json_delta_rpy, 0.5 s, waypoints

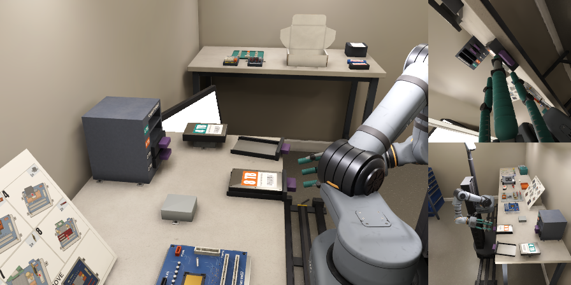R 138 -365 63, 95 -2 -31, -31 0 -95, 57. Base. Camera 269 511 592, 13 -88 -45, -99 -14 -1

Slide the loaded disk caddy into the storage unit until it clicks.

{"arm": {"position": {"x": -11.3, "y": 1.7, "z": -36.0}, "rotation": {"roll": -0.2, "pitch": -11.2, "yaw": 0.2}, "grip": 0.38}, "base": {"forward": 0.0, "left": -0.2, "turn_left": 0.0}}
